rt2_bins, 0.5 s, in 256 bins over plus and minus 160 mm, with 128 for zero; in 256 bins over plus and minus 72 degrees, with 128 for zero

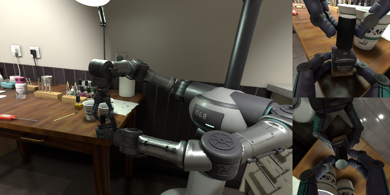R 400 -229 815, 0 -1 -100, 100 3 0, 17, tips 0 -14 96, 8 15 97, -8 14 97. L 401 -221 768, 14 -96 -24, -99 -14 0, 25, tips 0 21 95, 8 -16 96, -8 -16 96. Camera 557 241 1047, -57 -77 -30, -81 58 7

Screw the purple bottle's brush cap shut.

0 128 128 128 128 128 128 223 128 127 127 128 123 128 128 128 127 128 128 128 128 128 128 222 128 128 128 128 128 128 128 128 128
